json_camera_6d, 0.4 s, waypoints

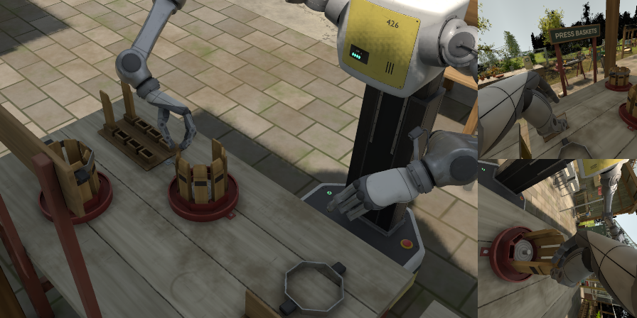R -169 -40 1343, 1 99 12, 100 -1 4, 10, tips 17 43 132, 26 69 135, 7 68 133, -11 78 131. L 209 95 1023, -51 47 72, 79 -9 61, 24, tips 14 -22 134, 17 -79 135, 7 -47 80, -11 -44 71. Base. Camera 1048, 1 -75 -66
{"right": {"position": [-0.169, -0.040, 1.343], "rotation": [-0.042, -0.120, 0.992, 0.999, -0.012, 0.041], "gripper": 0.010, "thumb": [0.017, 0.043, 0.132], "index": [0.026, 0.069, 0.135], "middle": [0.007, 0.068, 0.133], "ring": [-0.011, 0.078, 0.131]}, "left": {"position": [0.209, 0.095, 1.023], "rotation": [-0.349, -0.878, 0.326, 0.788, -0.087, 0.609], "gripper": 0.024, "thumb": [0.014, -0.022, 0.134], "index": [0.017, -0.079, 0.135], "middle": [0.007, -0.047, 0.080], "ring": [-0.011, -0.044, 0.071]}, "base": [0.000, 0.000, 0.000]}

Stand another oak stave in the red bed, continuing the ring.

{"right": {"position": [-0.212, -0.099, 1.359], "rotation": [0.272, -0.060, 0.960, 0.937, 0.241, -0.251], "gripper": 0.032, "thumb": [0.015, 0.028, 0.134], "index": [0.025, 0.075, 0.136], "middle": [0.007, 0.076, 0.134], "ring": [-0.011, 0.081, 0.131]}, "left": {"position": [0.210, 0.094, 1.023], "rotation": [-0.349, -0.878, 0.327, 0.788, -0.087, 0.610], "gripper": 0.025, "thumb": [0.014, -0.023, 0.134], "index": [0.017, -0.078, 0.135], "middle": [0.007, -0.047, 0.080], "ring": [-0.011, -0.044, 0.071]}, "base": [0.000, 0.000, 0.000]}
